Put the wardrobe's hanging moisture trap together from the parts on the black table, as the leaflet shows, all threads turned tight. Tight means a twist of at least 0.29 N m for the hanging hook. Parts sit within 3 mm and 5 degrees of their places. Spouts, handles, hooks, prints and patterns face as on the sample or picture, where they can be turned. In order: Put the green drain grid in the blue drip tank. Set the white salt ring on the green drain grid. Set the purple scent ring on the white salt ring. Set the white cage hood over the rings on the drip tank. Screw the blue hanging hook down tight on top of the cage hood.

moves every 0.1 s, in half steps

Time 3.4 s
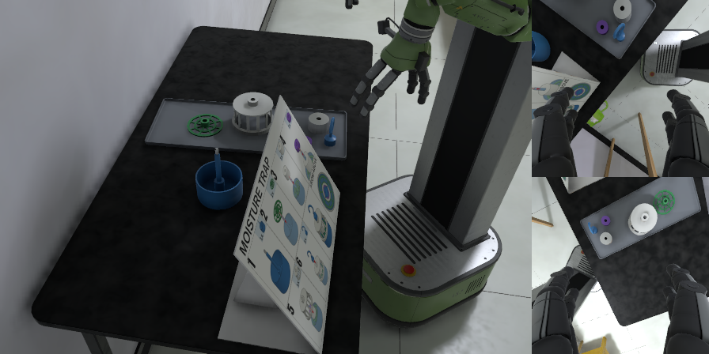C544 R528625536492599489414499550126t518426647i518574647m482574647r482426647e596596573 L558649465487599504588509547126t518574647i518426647m482426647r482574647e637611482

hold
R491504494500506500500t500506500i500494500m500494500r500506500
R477514482498514501500t500512500i500489500m500489500r500511500
R458524468495524503500i500489500m500489500r500511500
R442534458492532506500t500509499i500489499m500489499r500511499
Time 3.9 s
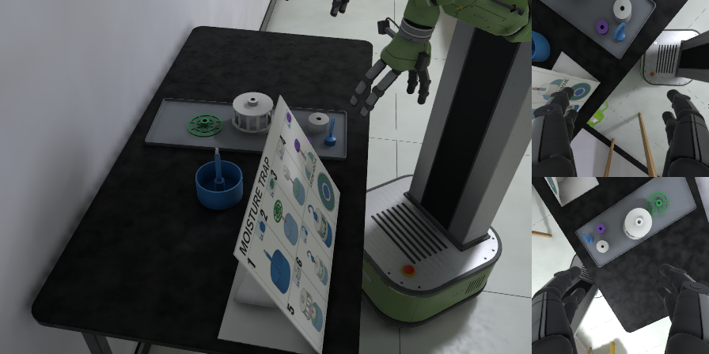C544 R521629531489599488421499561109t518438647i518563647m482563647r482437647e592598571 L558649465487599504588509547126t518574647i518426647m482426647r482574647e637611482

R430538455490536508500t500506500i500489500m500489500r500511500
R424540458487538511500t500505500i500489500m500489500r500511500e456540477 L502500500e500498500
R421540461486538515500t500506500i500488500m500488500r500512500e478526489 Le502500500
R418540464488536518500t500507500i500489500m500489500r500511500
R417538470487534520500t500508500i500489500m500489500r500511500
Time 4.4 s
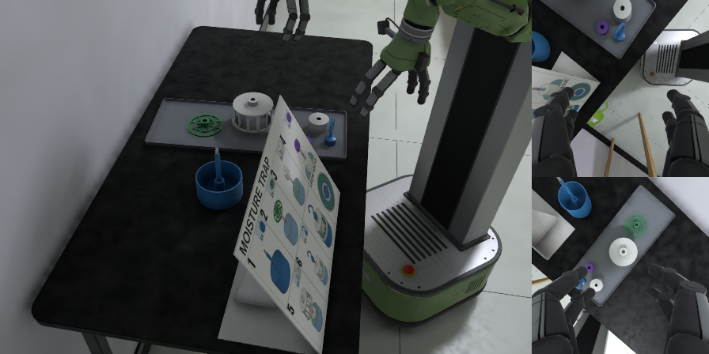C544 R499640520474595484446499584083t518447647i518546647m482546647r482454647e581604566 L558649465487599504588509547126t518574647i518426647m482426647r482574647e637611482

R416540474487532522500t500508500i500488500m500488500r500512500
R415540478488530524500t500508500i500488500m500488500r500512500
R412542480490528526500t500509500i500488500m500488500r500512500
R414540482490528526500t500509500i500488500m500488500r500512500
R414540482492528527500t500510500i500495500m500495500r500505500
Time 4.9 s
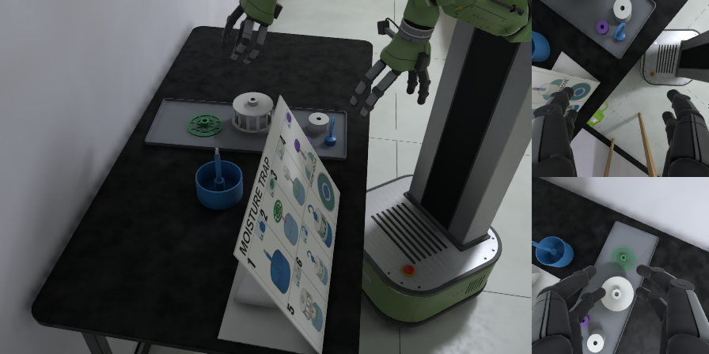C544 R475651515452586486471500596053t518461647i518529647m482529647r482471647e573610561 L558649465487599504588509547126t518574647i518426647m482426647r482574647e637611482

R418538481492526527500t500512500i500494500m500494500r500506500 L502498500
R423538480494524527500t500512500
R438530484495520523500t500504499i500492498m500492498r500508498
R456520488496514518500t500515495i500475491m500475491r500525491
R477512495497510512500t500502500i500498500m500498500r500502500
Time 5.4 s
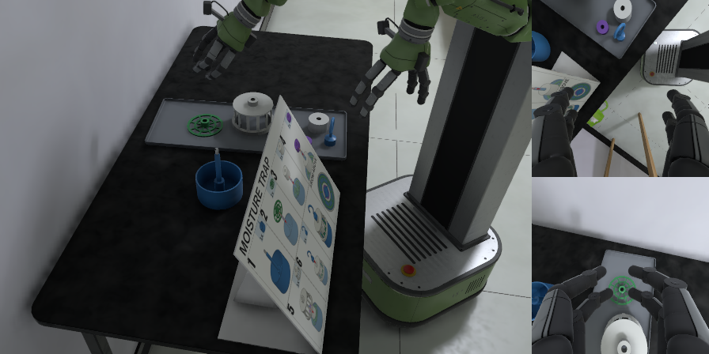C544 R458659510435575492489500599020t518477644i518514643m482514643r482486643e565612556 L558649464487599504588509547126t518574647i518426647m482426647r482574647e637611482

Rt500511498i500489497m500489497r500511497e495514495
R502500500t500496502i500513504m500513504r500487504
hold
Rt500495502
hold
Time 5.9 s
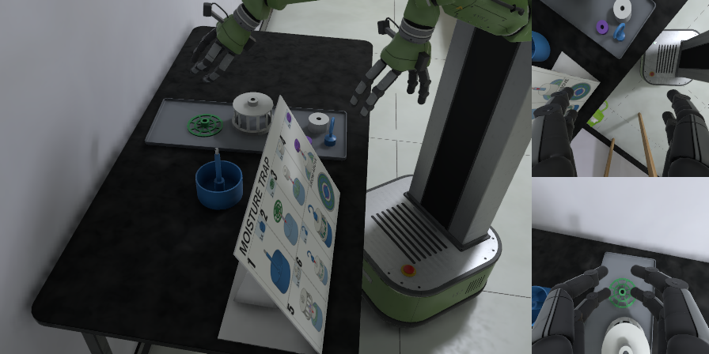C544 R457660510433574493490500599032t518475646i518523646m482523646r482477646e565613555 L558649465487599504588509547126t518574647i518426647m482426647r482574647e637611482

hold
R501496502
hold
hold
hold
R502504500e498512500 L502504500
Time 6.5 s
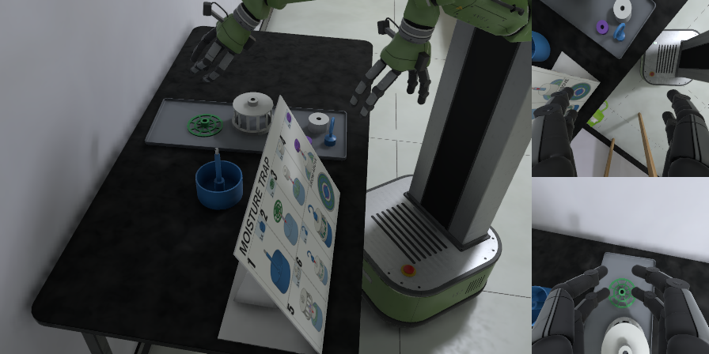C544 R457659511433574493490500599033t518475647i518524646m482524646r482476646e565613556 L558649465487599504588509547126t518574647i518426647m482426647r482574647e637611482

R502516500e498522500 L502516500
R502530500e498534500 L502530500e500530500
R500542500e498546500 L501542502e500542500
R502552500e498554500 L501554502e500552500
R502560500e500554500 L502560500e502556500
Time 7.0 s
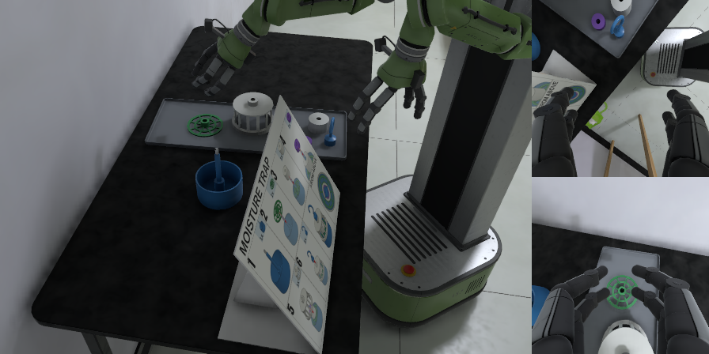C544 R457671511433574493490500599033t518475647i518524646m482524646r482476646e565623555 L558660465487599504588509547126t518574647i518426647m482426647r482574647e637621482

R502556500e500550500 L502556500e502552500
R501550502e498546500 L502550500e500548500
R501544502e500544500 L501546502e500546500
R502542500e498544500 L502542500e498544500
R502534500e498544500 L502536500e498542500
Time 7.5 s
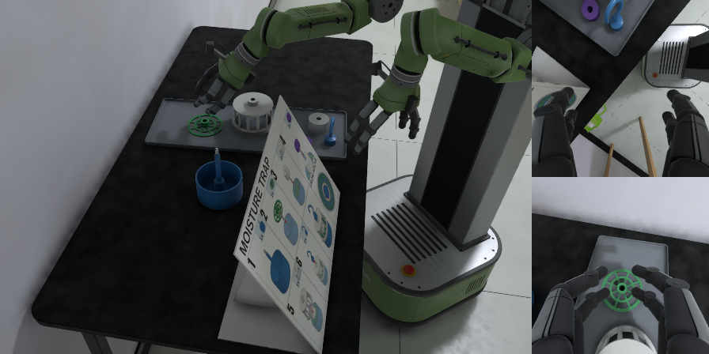C544 R457684510433574493490500599033t518475647i518524646m482524646r482476646e565636556 L558674465487599504588509547126t518574647i518426647m482426647r482574647e637634482

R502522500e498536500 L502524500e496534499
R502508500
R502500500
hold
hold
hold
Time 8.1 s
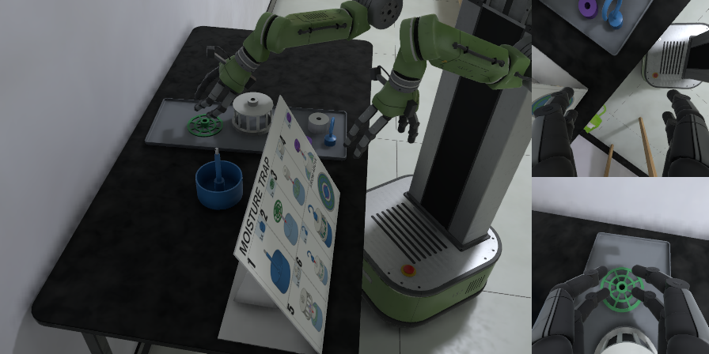C544 R457686511433574493490500599033t518475647i518524646m482524646r482476646e565641556 L558676465487599504588509547126t518574647i518426647m482426647r482574647e637638482

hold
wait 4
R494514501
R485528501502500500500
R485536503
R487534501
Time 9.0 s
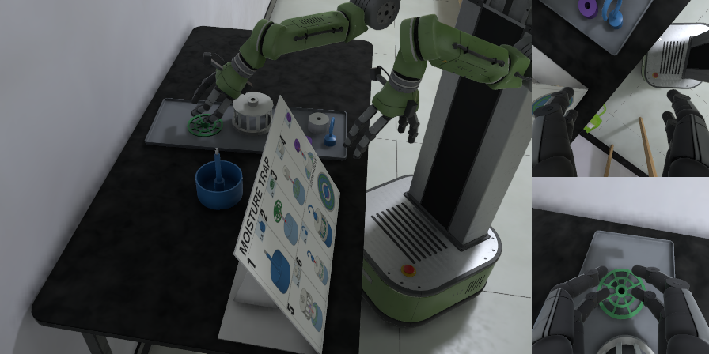C544 R455691511433574494490499599033t518475647i518524646m482524646r482476646e562641554 L558676465487599504588509547126t518574647i518426647m482426647r482574647e637638482

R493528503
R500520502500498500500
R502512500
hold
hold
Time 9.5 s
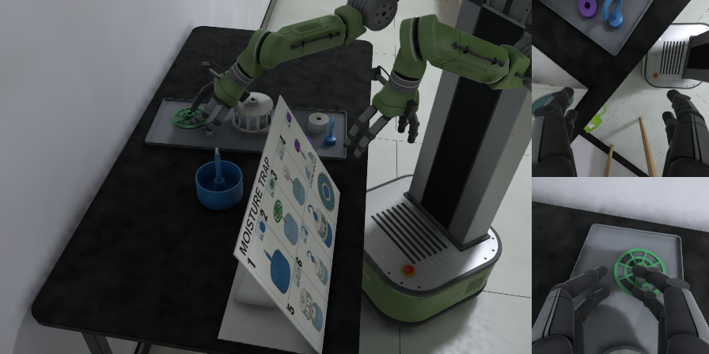C544 R454696511434574493489499599033t518475647i518524646m482524646r482476646e561641554 L558676465487599504588509547126t518574647i518426647m482426647r482574647e637638482

R501486502
R501474502
R502468500
R502470500
R502472500
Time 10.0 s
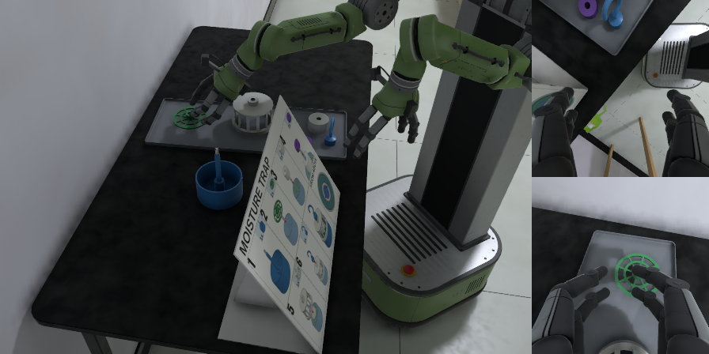C544 R454690511434574493489499599033t518475647i518524646m482524646r482476646e562640554 L558676465487599504588509547126t518574647i518426647m482426647r482574647e637638482

R500474500
R500484500
hold
hold
R499478504500496502500
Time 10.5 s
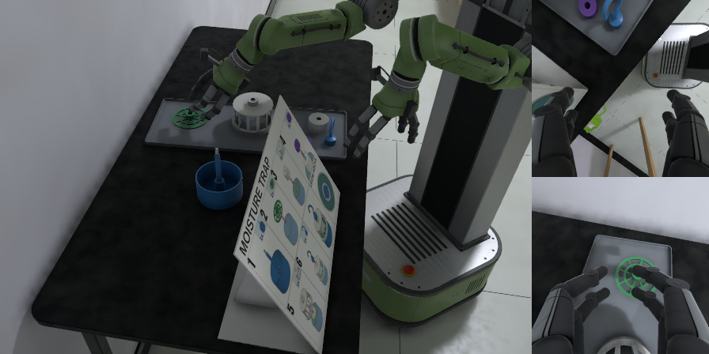C544 R454687511434574493489499599033t518475647i518524646m482524646r482476646e562640554 L558676465487599504588509547126t518574647i518426647m482426647r482574647e637638482

R496462507499488504500
R492464515499474506500
R487476520498462510500
R482492525495454513500
R481508528492450515500
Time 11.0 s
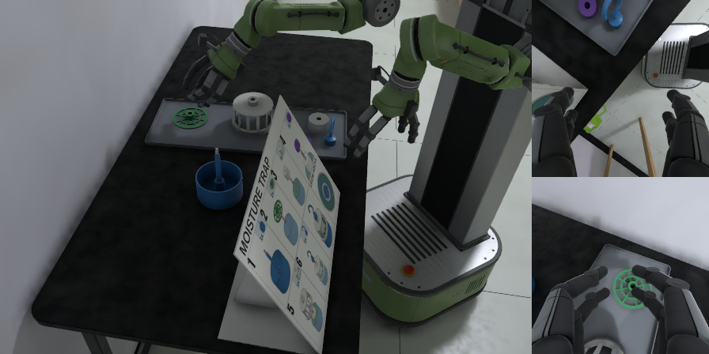C544 R450680514433570474463500593033t518475647i518524646m482524646r482476646e564640559 L559676465487599504588509547126t518574647i518426647m482426647r482574647e637638482

R481520528492450515500
R482528526492452515500
R487524520493464513500
R492518515494476509500
R497508505497486503500
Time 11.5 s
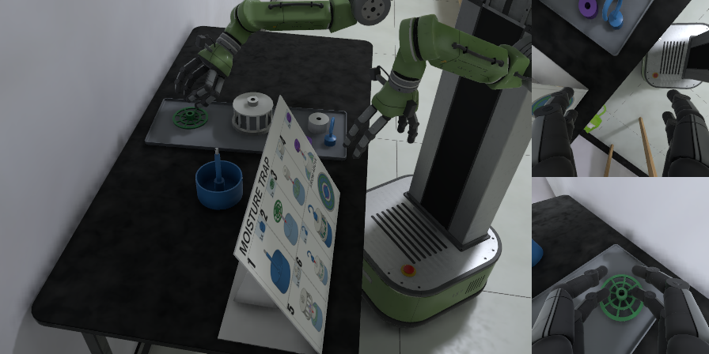C544 R446686519441560446433500574033t518475647i518524646m482524646r482476646e560642564 L558676465487599504588509547126t518574647i518426647m482426647r482574647e637638482

hold
hold
hold
hold
hold
R499512498
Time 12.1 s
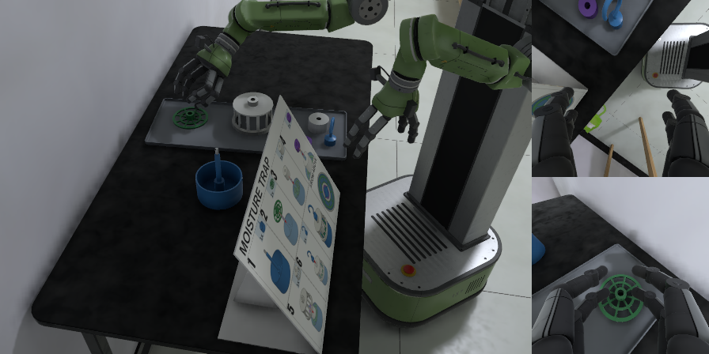C544 R446686519442559445431500572033t518475647i518524646m482524646r482476646e559642564 L558676465487599504588509547126t518574647i518426647m482426647r482574647e637638482

R496526493
R494532492
R496530493
R499524496
R502518500
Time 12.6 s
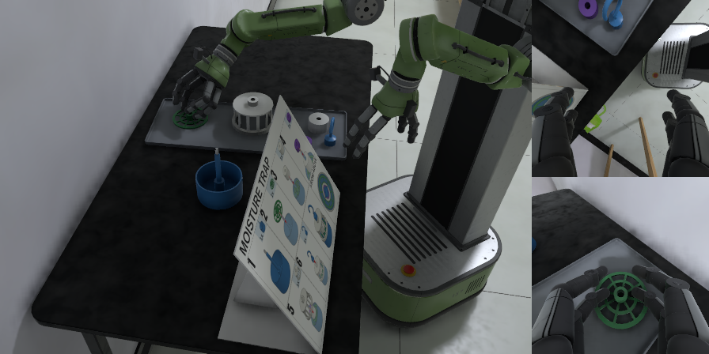C544 R444694518442559445431500572033t518475647i518524646m482524646r482476646e556642563 L558676465487599504588509547126t518574647i518426647m482426647r482574647e637638482

R502510500
R502502500
hold
hold
Rt500503500i500498500m500498500r500502500
R500496500t500505500i500496500m500496500r500504500
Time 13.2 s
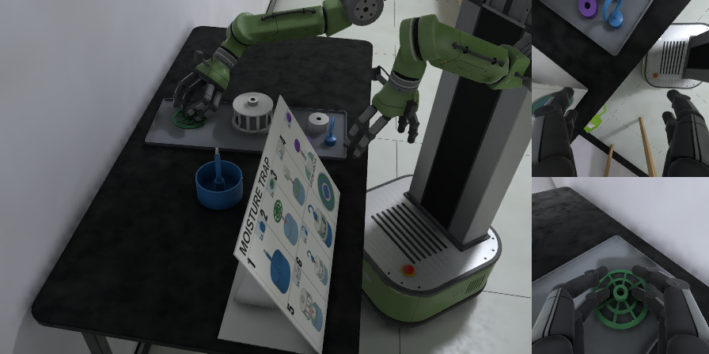C544 R444696518442560445431500572031t518477647i518524646m482524646r482476646e556642563 L558676465487599504588509547126t518574647i518426647m482426647r482574647e637638482

Rt500505500r500504500
Rt500505500i500496500m500496500r500504500
Rt500505500i500496500m500496500r500504500
Ri500496500m500496500r500504500
Rt500504498i500494498m500494498r500506498
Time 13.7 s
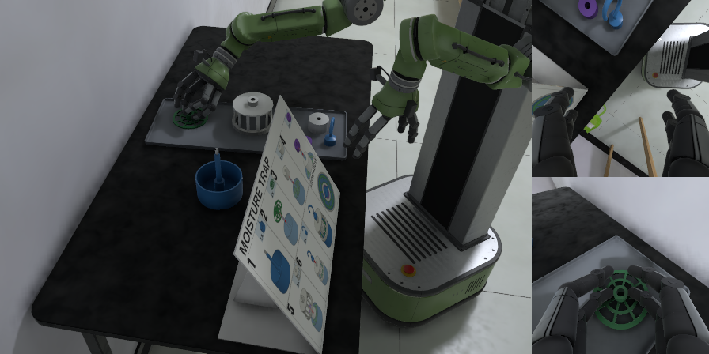C544 R444695518442560445431500572018t518484647i518518646m482518646r482482646e556642563 L558676465487599504588509547126t518574647i518426647m482426647r482574647e637638482

R502498499498500501500t500501500i500499500m500499500r500501500
R502500499498502501500t500504499i500495499m500495499r500505499
Rt500510496i500486495m500484494r500516494
Rt500517492i500476489m500475488r500525488
Rt500496502i500504502m500499501r500501501
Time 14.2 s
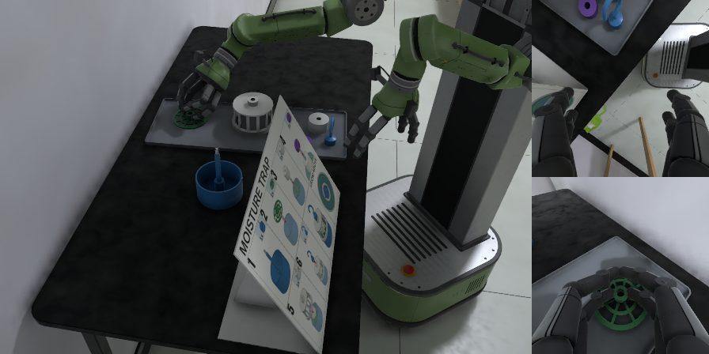C544 R444695517441559445432500573000t518494643i518505642m482515645r482484646e556642563 L558676465487599504588509547126t518574647i518426647m482426647r482574647e637638482

R502498500t500491504m500500501
R502496500
R504482499m500499500
R508460494500498502500
R517438481500494502500m500498500
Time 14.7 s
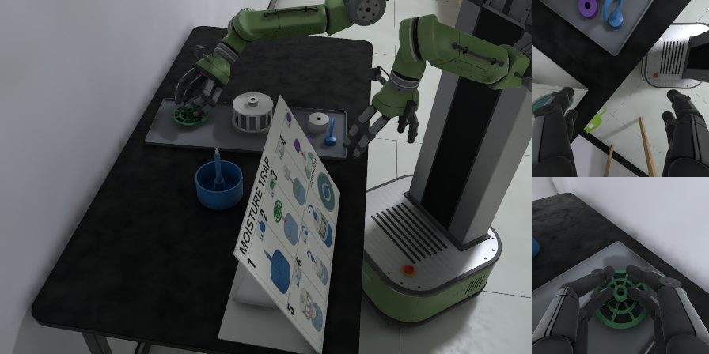C544 R445690516441558444431500572015t518485647i518516647m482517647r482483648e557642563 L558676465487599504588509547126t518574647i518426647m482426647r482574647e637638482

R529424466500492500500r500503499
R538422451500488500500
R547430441500486500500m500497499
R550436434498484500500
R551440432498484500500r500503499
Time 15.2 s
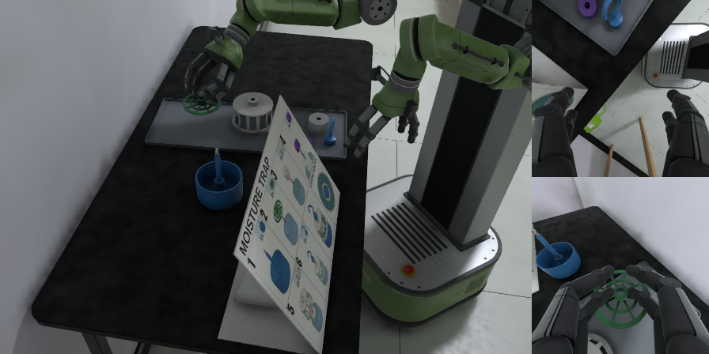C544 R457671502448558438423500564015t518485647i518516647m482517647r482483647e563641562 L558676465487599504588509547126t518574647i518426647m482426647r482574647e637638482

R551442430500484500500m500496499r500504498
R550446425500484500500
R544454424498484500500
R538464425498486500500m500496498
R525476436
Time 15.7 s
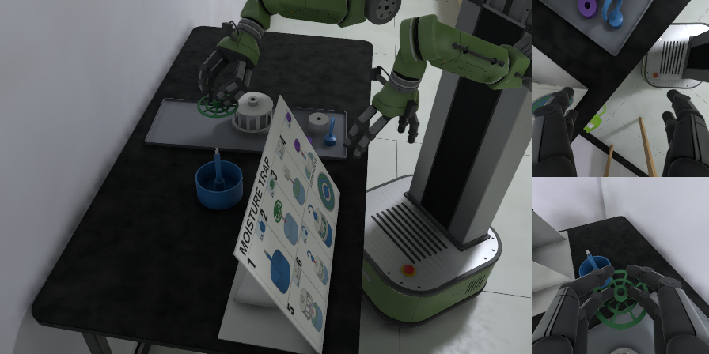C544 R468660482456558431416500554015t518485647i518516647m482517647r482483647e564639558 L558676465487599504588509547126t518574647i518426647m482426647r482574647e637638482

R513486452500496500500m500495498
R506494473r500505499e494502490
Re497504497
hold
Rr500505498
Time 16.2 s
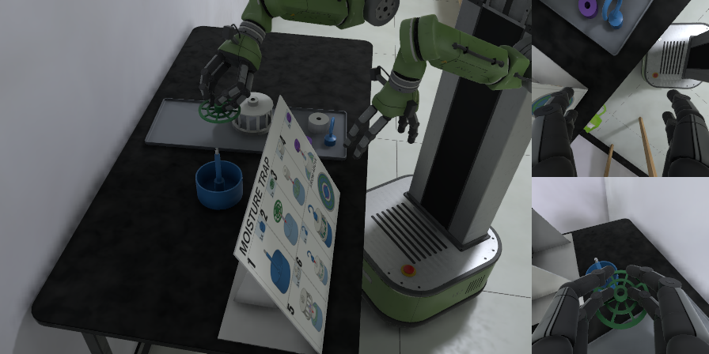C544 R469659477457558431415500553015t518485647i518516647m482517647r482483647e562638556 L558676465487599504588509547126t518574647i518426647m482426647r482574647e637638482

hold
hold
R503498488m500495499r500505498
R502498466
R503496443m500494498r500506498
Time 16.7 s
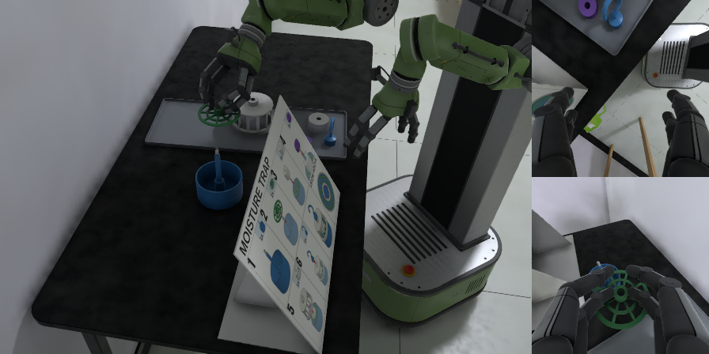C544 R469659472457558431415500553015t518485647i518516647m482517647r482484646e561638554 L558676465487599504588509547126t518574647i518426647m482426647r482574647e637638482

R503496427m500494498
R503496418
R503496418m500494498
R504500429
R504506446498500501500
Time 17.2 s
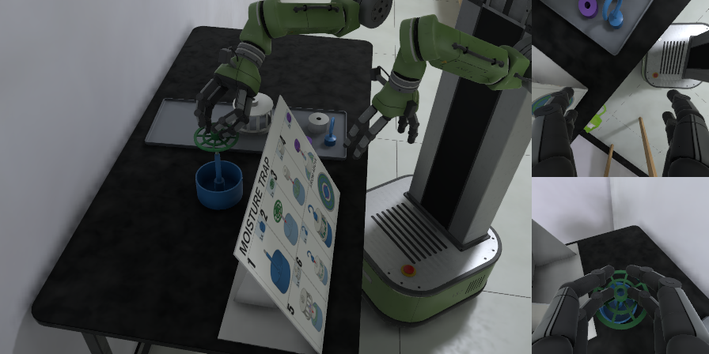C544 R470659451457558431415500553015t518485647i518516647m482517647r482484646e555634544 L558676464487599504588509547126t518574647i518426647m482426647r482574647e637638482

R503514470m500493498
R502518490
R502522500
R501524502
R500532502r500507499
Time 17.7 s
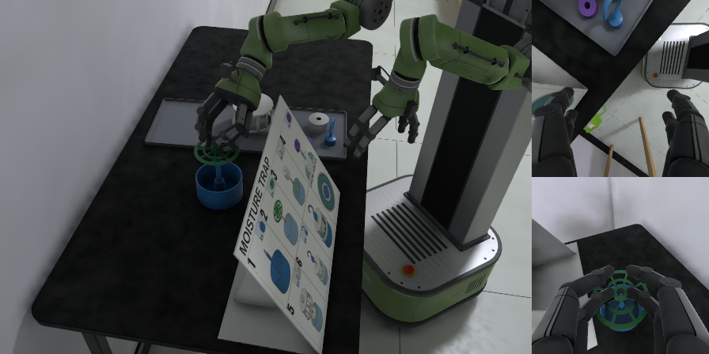C544 R470665449457558431415500553015t518485647i518516647m482516647r482484646e555635542 L558676465487599504588509547126t518574647i518426647m482426647r482574647e637638482

R502546500
R502560500
R502566500r500507498
R501560502
R501546502r500507497
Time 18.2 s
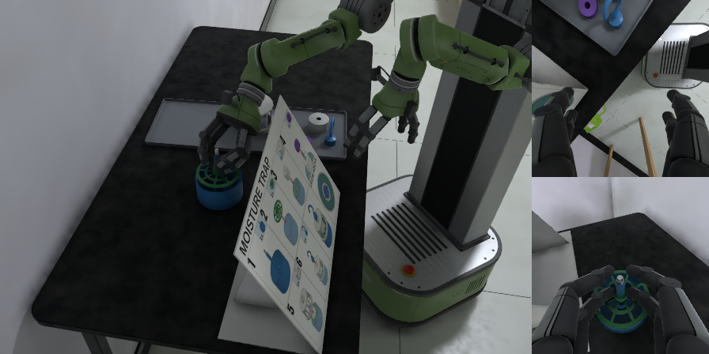C544 R470681448457558431415500553015t518485647i518516647m482516647r482484647e555637542 L558676464487599504588509547126t518574647i518426647m482426647r482574647e637638482

R501534502m500493498
R502522500
R502512500m500492497r500507497
hold
hold
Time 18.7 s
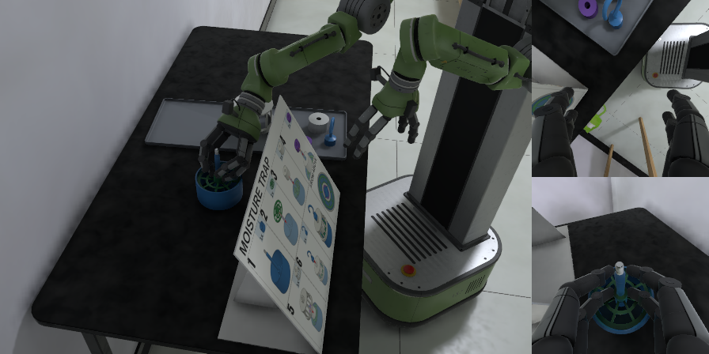C544 R470685448457558431415500553015t518485647i518516647m482516647r482483647e554637542 L558676464487599504588509547126t518574647i518426647m482426647r482574647e637638482

hold
Rt500494500i500506500m500499498r500501498
Rt500492500i500508500m500502498r500498498
Rm500504498r500497498
Rt500496500m500504499r500496499
Rm500505501r500496501
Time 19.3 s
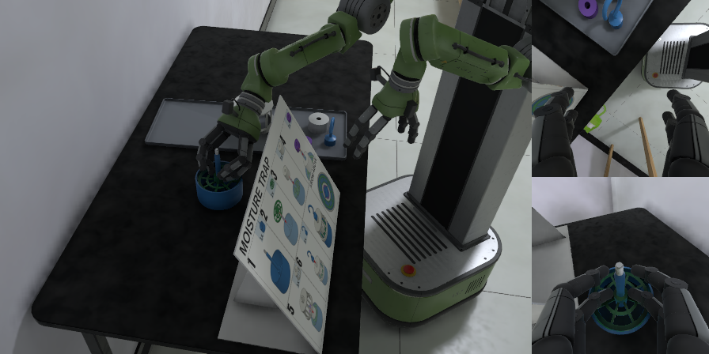C544 R470685448457558431415500553030t518477647i518523647m482519645r482481645e554637542 L558676464487599504588509547126t518574647i518426647m482426647r482574647e637638482

Rm500504502r500496502
Rm500503502
Rm500502501r500498501
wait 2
R510488517500498500500t500497500i500503500m500503500r500497500 L501500480496492499500
R524480536500496500500t500492500i500508500m500509500r500491500 L502502455493484496500
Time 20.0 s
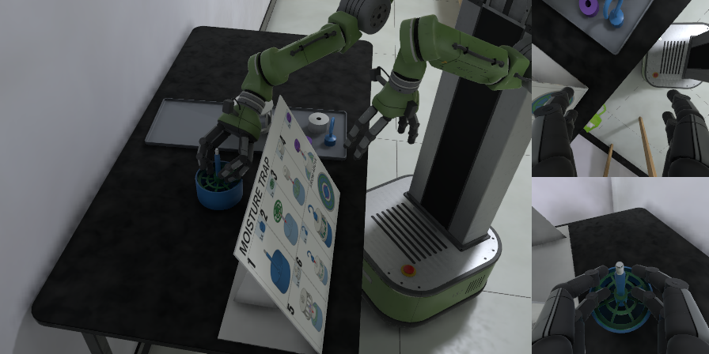C544 R470684450457558430415500552033t518476647i518524647m482524647r482476647e555638543 L558676463487599503587510549126t518574647i518426647m482426647r482574647e636638482

R538474556502490499500t500486500i500514500m500514500r500486500 L504502431489474493500
R550474569502482499500t500487500i500513500m500513500r500487500 L506502413488468491500
R556478577502472499500m500509500r500491500 L511502402490464491500
R560486578504464499500 L517502399491464494500
R562490576504460499500 L526502399495466497500
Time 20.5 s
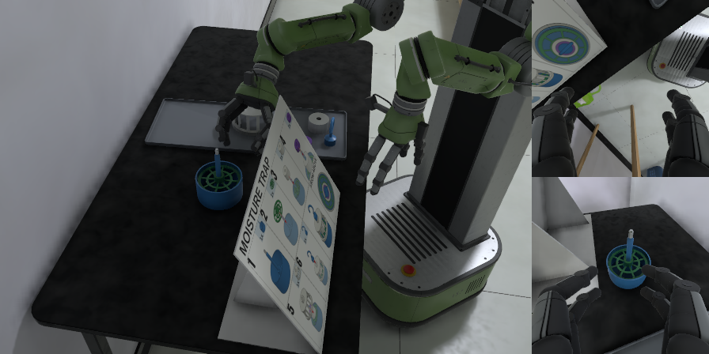C544 R484679467472560425406499535062t518461647i518539647m482539647r482461647e566642556 L561677439495600493570509571126t518574647i518426647m482426647r482574647e628638479

R564494577504458499500 L535502401499466498500e478496480
R566496577504458499500e525506526 L543500405500466502500e486490480
R566496577504460499500e522508521 L550496407499466504500e490494479
R568500577504460499500e520506519 L558498411501468506500
R564498577502460499500e515500514 L559496413503468507500
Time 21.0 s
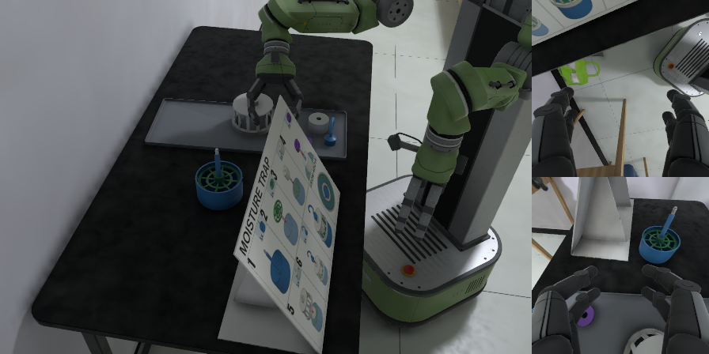C544 R502678488500563423400499500063t518460647i518539647m482539647r482461647e574643564 L572677414495600493545509589126t518574647i518426647m482426647r482574647e624637473

R564504579502458499500 L563496414503468507500
R560508578502458499500 L563496416500470508500
R554516576502460499500 L560496419500470508500
R543522572500464500500 L556494427501472506500
R528524558500472500500 L544496444499480504500
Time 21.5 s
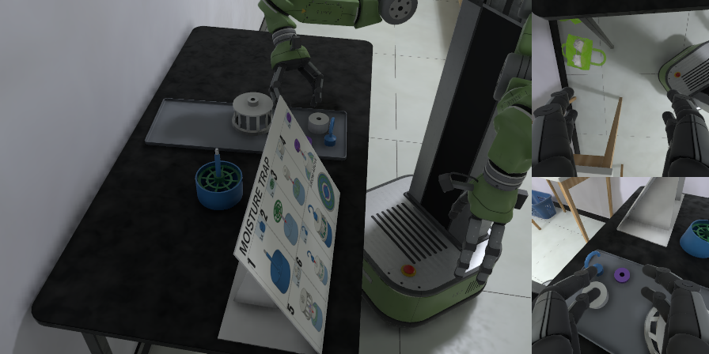C544 R517681508526564428406499465063t518460647i518539647m482539647r482461647e577642566 L588676392490599493518508598126t518574647i518426647m482426647r482574647e623637464

R515520541500480498500 L529496462498486501500
R508512520500488498500 L514498483
hold
R501500502
hold
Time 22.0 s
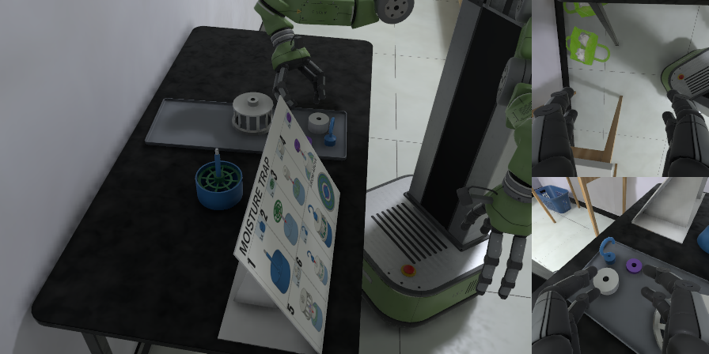C544 R520684513533564431410499457063t518460647i518539647m482539647r482461647e575642566 L592676387489599492512509599126t518574647i518426647m482426647r482574647e623637461

hold
L500498500
B500503496
B501513484
B503527468
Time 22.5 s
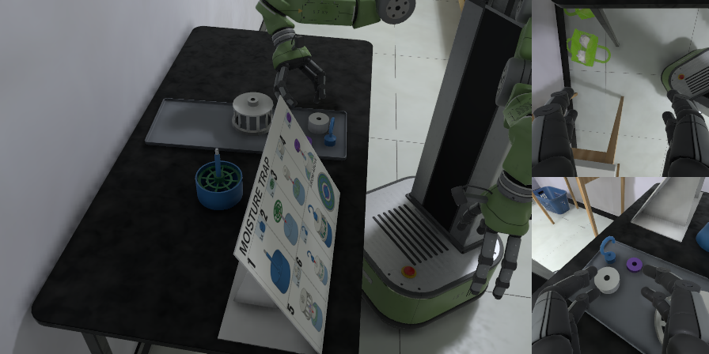C544 R520684514531564429409499459063t518460647i518539647m482539647r482461647e577642565 L588675386489599492515510598126t518574647i518426647m482426647r482574647e623637459

B505540453
B506548442
B506553436
B507554435
B506550439
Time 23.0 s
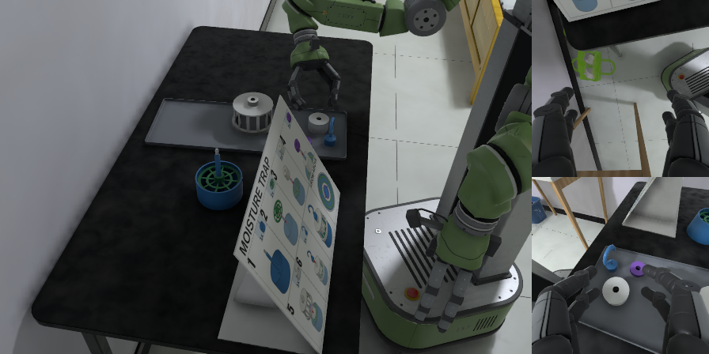C544 R527684511514564425402499481063t518460647i518539647m482539647r482461647e593642550 L565676370488599495536509593126t518574647i518426647m482426647r482574647e615637437

B505542448
R498500506 B504531462
B502518478
hold
hold
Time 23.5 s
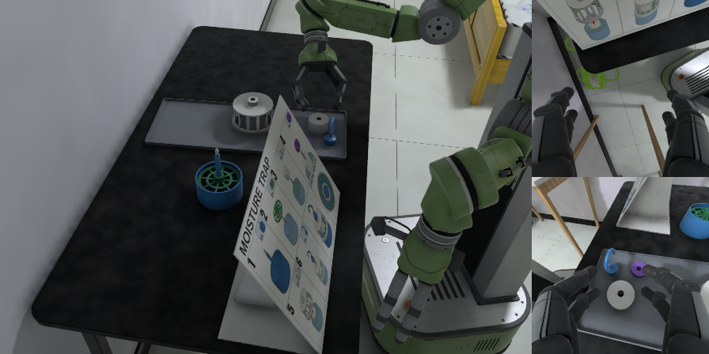C544 R529684510507564424400499490063t518460647i518539647m482539647r482461647e600642541 L553676366488599496545509589126t518574647i518426647m482426647r482574647e609637425

L505494505500500502500
hold
hold
hold
hold
